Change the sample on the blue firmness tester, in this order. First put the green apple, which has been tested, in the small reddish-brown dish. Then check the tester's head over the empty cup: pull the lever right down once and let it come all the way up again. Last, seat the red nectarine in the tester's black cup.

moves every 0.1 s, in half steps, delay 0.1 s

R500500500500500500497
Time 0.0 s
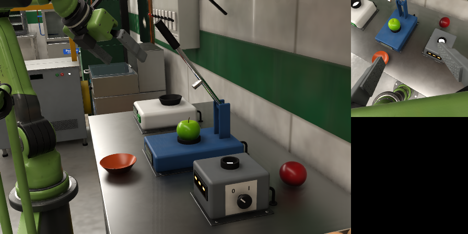C518 R469533475550568554580488441104

R498506507495492497500
R493514519486480494493
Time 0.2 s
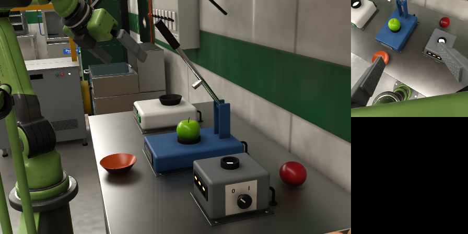C518 R469533475550568554580488441101

R487526535476466488500
R484534546468454484496
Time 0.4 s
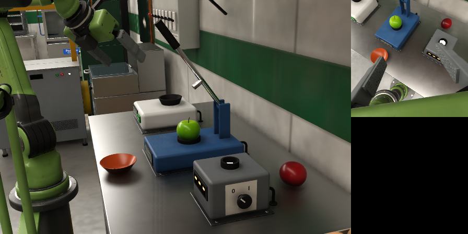C518 R468535477547570554584483449097

R484538551465446481500
R482538553465440479495
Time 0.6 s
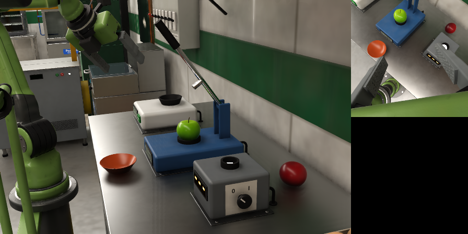C518 R467539482542573554590473466093

R482538551467438479500
R482536551468436478496
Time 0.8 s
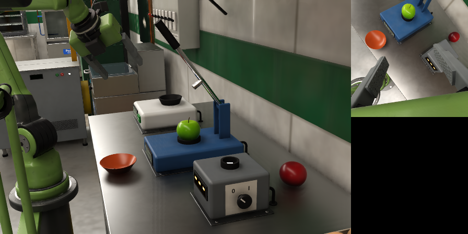C518 R465543487537577552592463489088

R482536551473438479500
R482536553475438478496
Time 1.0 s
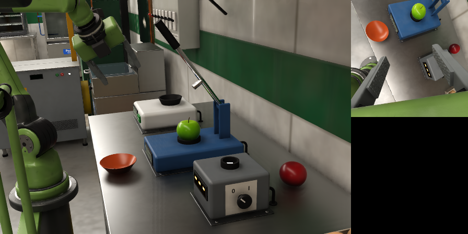C518 R463546492531580551589457514083

R484536553477436478500
R484536551476436476496
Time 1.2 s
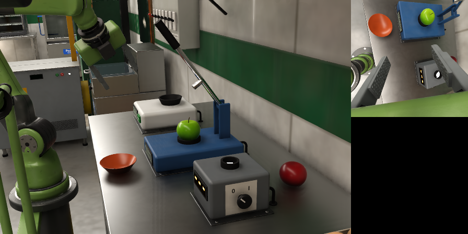C518 R461550498526582550580453536079

R484536551478436475500
R484538553480436475495
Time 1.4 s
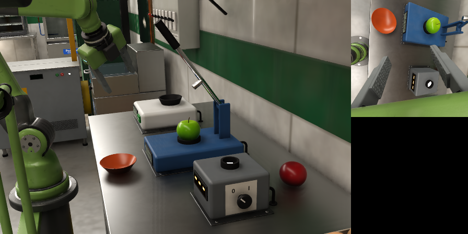C518 R460554503522585549566450557075

R484538553480434475500
R484538553482434474496
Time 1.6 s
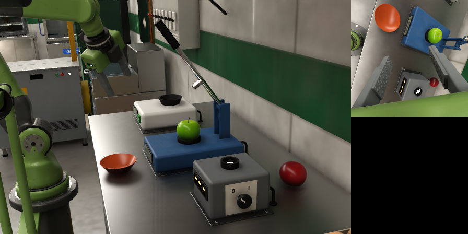C518 R458557508519586547547450573070

R485538555482434474500
R485540556484434474495
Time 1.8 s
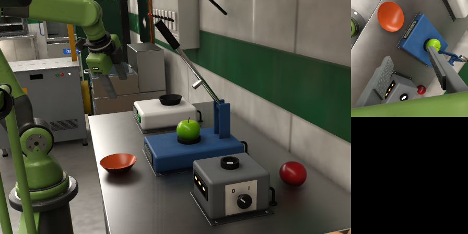C518 R457561513516588545524452584066

R485542556484436474500
R485546556486436473496
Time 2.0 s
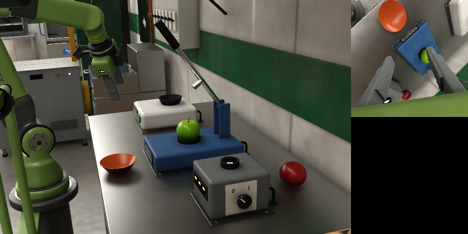C518 R455566520514589543495458590061

R485548556485436471500
R487552556485434471493
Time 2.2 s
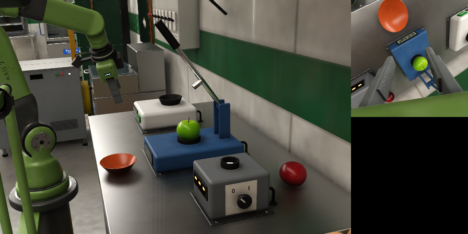C518 R454570525513590541477462590057

R487558556486434473500
R487562556486436473500
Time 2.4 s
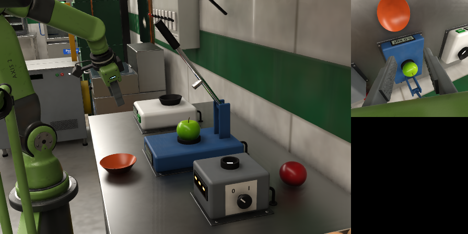C518 R453575530513591539453471583050

R487568556484436474500
R487574556484434474500
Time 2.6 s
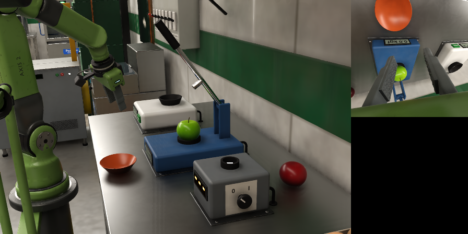C518 R451581536513592537434480572050

R489580553484434475500
R489588553484434475500
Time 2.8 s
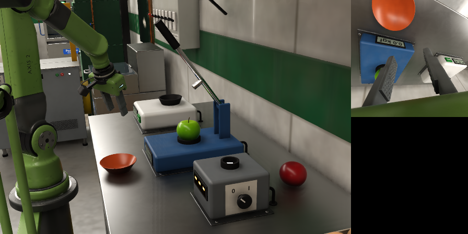C518 R450589541513593535418491556050

R490594551485436477500
R491598547486438479500
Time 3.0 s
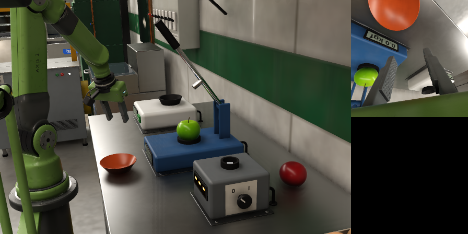C518 R449598547513594532407501536050

R492586538489446483500
R494568529492458488500
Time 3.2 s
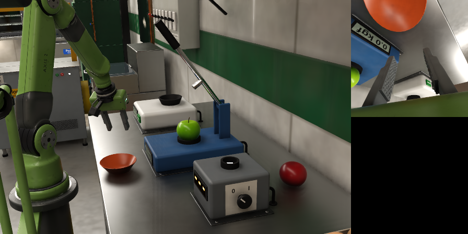C518 R448607551513594530402509515050

R497540518496476493500
R500518508
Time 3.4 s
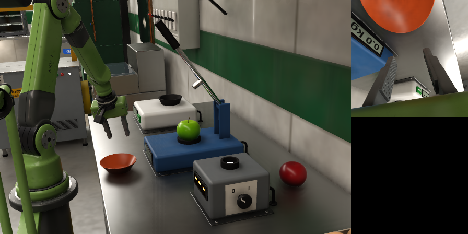C518 R447614554513595530401513501050

R501504502
hold
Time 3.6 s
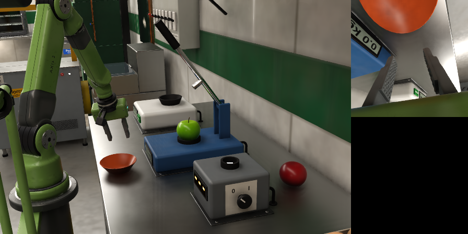C518 R447615554513595530401514500050

R499500498500500500500
R499504498
R501520498
R502538499
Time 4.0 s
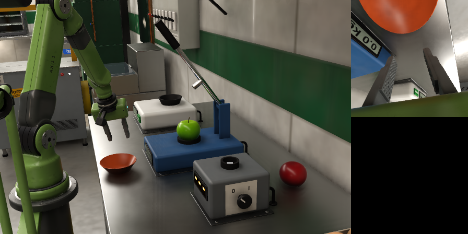C518 R447615554513595530401514500050

R501550498
R500550494
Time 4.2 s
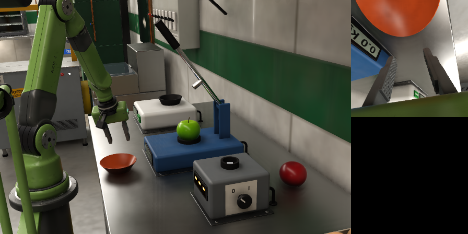C518 R447618554513595530401514500050

R499542484
R501530475
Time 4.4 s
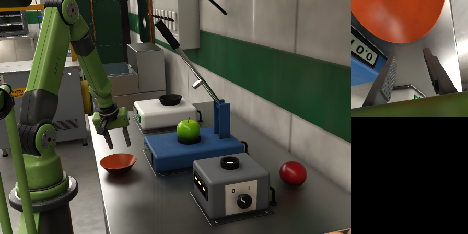C518 R447623554513595530401514500050

R502516470499500498500
R500506471
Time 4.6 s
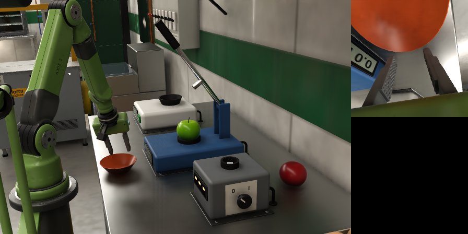C518 R447627551513595530401514500050

R500502471
R500500473
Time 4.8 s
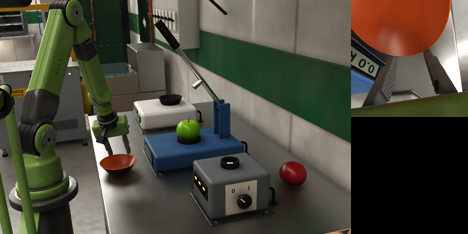C518 R447627549514595530401515500050

R501500475
R500500477
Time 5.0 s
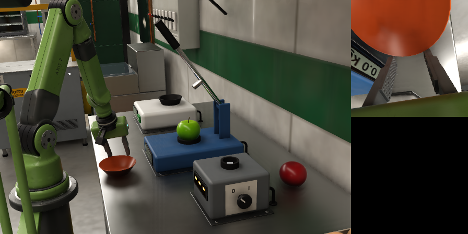C518 R447627546514595530401515500050

R500500485
hold
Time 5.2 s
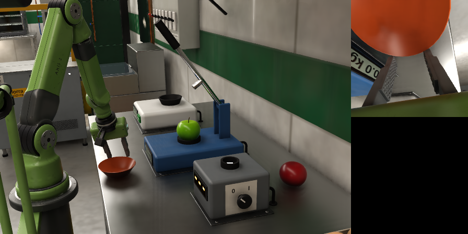C518 R447627544514595530401515500050

hold
R502496501500502500504
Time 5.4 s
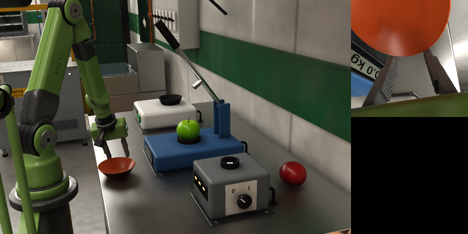C518 R447627543514595530401515500050

R508474506506504498500
R517446514512508497514
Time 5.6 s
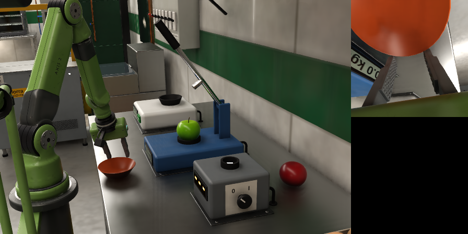C518 R447627543514595529401515500050

R530420516517516495500
R547406517519526494516
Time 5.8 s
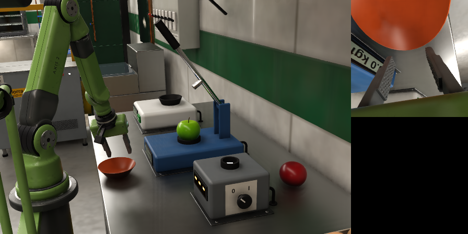C518 R449623544516593532401516503064

R565402510520536498500
R580408501517542501523
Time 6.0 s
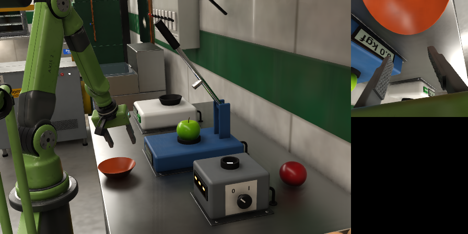C518 R453613546520591537402517512071

R595416497516546504500
R603426497514548504517
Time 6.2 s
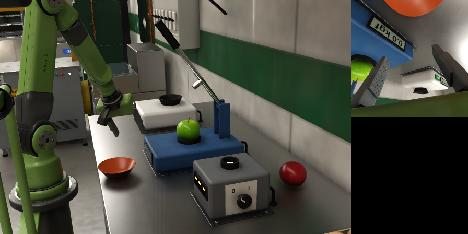C518 R460604546526588539405516527087

R611444501511550507500
R616464505505550511500
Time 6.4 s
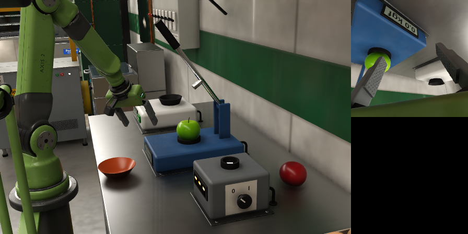C518 R470597546530587539410512542101

R616488512502544514500
R611502515502538514500
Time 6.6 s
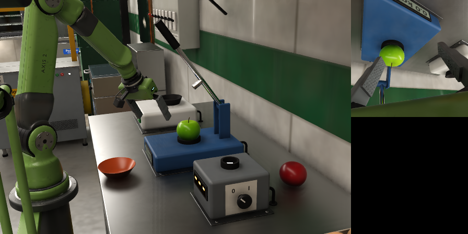C518 R484592546533588534421506560104

R590510515503530512500
R568512511502522508500
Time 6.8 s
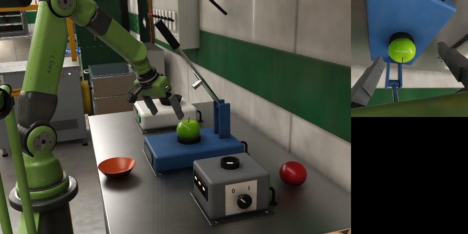C518 R492592548533589532426503568104

R535508506501512504500
R513504502
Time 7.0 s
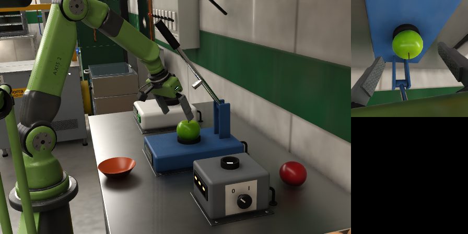C518 R499594549533590530432500574104

R502500501
hold
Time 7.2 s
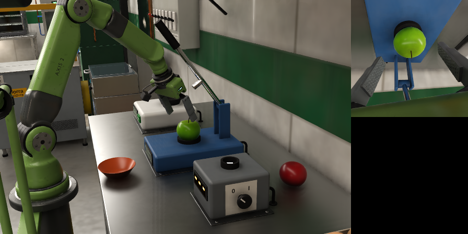C518 R501594549532590529434499575104

hold
R506518507
R514540513
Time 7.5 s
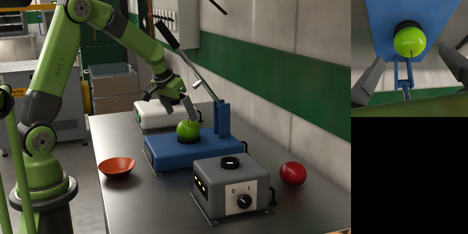C518 R501594549533590529434500575104

R520556519
R520558519
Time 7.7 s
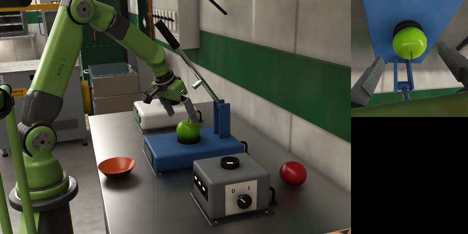C518 R502597550533590529434500575104

R518552518
R515542514500500500472
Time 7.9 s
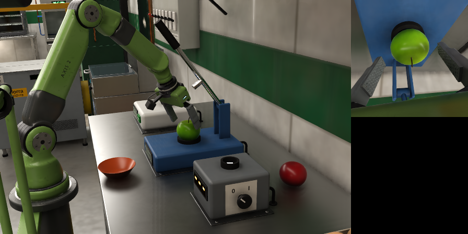C518 R505603552533590529434500575104

R509524510
R505512503
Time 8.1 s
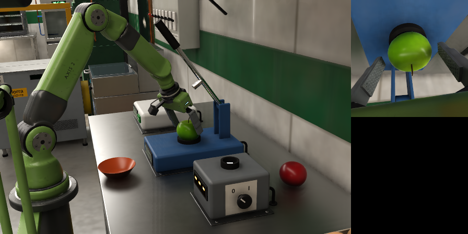C518 R506608554533590529434500575104

hold
hold
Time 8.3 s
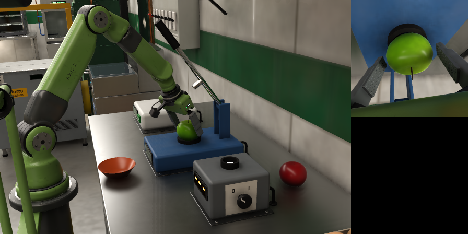C518 R507609554533590529434500575092

R500500500
hold
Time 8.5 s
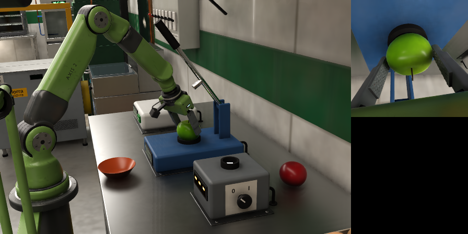C518 R507609554533590529434500575080

hold
hold
hold
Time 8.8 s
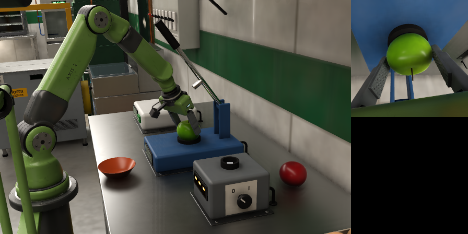C518 R507609554533590529434500575079

R491476492
R478456483
